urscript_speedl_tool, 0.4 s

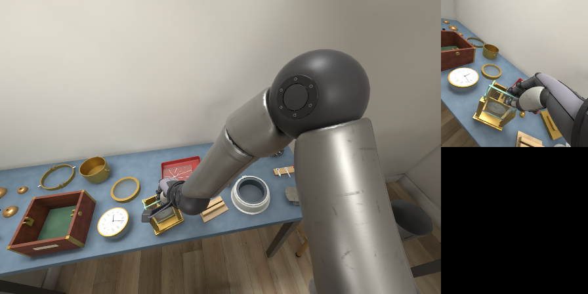R -169 516 259, -38 92 -10, -36 -4 93, 0, tips 11 35 105, 21 44 106, 4 46 105, -8 28 55. Base. Camera 692, 0 74 67, 100 0 0

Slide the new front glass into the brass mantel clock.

speedl(in_tool([-0.033, -0.003, 0.084, 0.00, 0.00, 0.00]), a=5)
rq_move(255)
set_thumb([0.000, 0.000, 0.000])
set_index([0.000, 0.000, 0.000])
set_middle([0.000, 0.000, 0.000])
set_ring([0.000, 0.000, 0.000])
set_base([0.000, 0.000, 0.000])
